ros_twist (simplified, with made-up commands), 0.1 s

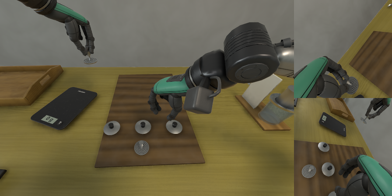R 449 -47 274, 1 -1 -100, 64 77 0, 27, tips 15 26 124, 23 67 125, 7 68 125, -10 40 66, -22 39 60. L 636 209 382, 1 0 -100, -94 33 -1, 3, tips 15 -37 124, 24 -57 126, 6 -53 124, -10 -43 56, -22 -41 51. Base. Head 0 24. Camera 237 0 531, 73 0 -68, 0 -100 0

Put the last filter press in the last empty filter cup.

right_twist: {linear: {x: -0.114, y: 0.141, z: -0.105}, angular: {x: -0.01, y: 0.00, z: 0.41}}
right_gripper: {position: 0.027}
right_thumb: {thumb_x: 0.000, thumb_y: 0.000, thumb_z: 0.000}
right_index: {index_x: 0.000, index_y: 0.000, index_z: 0.000}
right_middle: {middle_x: 0.000, middle_y: 0.000, middle_z: 0.000}
right_ring: {ring_x: 0.000, ring_y: 0.000, ring_z: 0.000}
right_little: {little_x: 0.000, little_y: 0.000, little_z: 0.000}
left_twist: {linear: {x: -0.087, y: 0.054, z: 0.095}, angular: {x: 0.00, y: 0.00, z: 0.00}}
left_gripper: {position: 0.000}
left_thumb: {thumb_x: 0.000, thumb_y: 0.000, thumb_z: 0.000}
left_index: {index_x: 0.000, index_y: 0.000, index_z: 0.000}
left_middle: {middle_x: 0.000, middle_y: 0.000, middle_z: 0.000}
left_ring: {ring_x: 0.000, ring_y: 0.000, ring_z: 0.000}
left_little: {little_x: 0.000, little_y: 0.000, little_z: 0.000}
cmd_vel: {linear: {x: 0.000, y: 0.000}, angular: {z: 0.00}}
head: {pan: 0.00, tilt: 0.00}
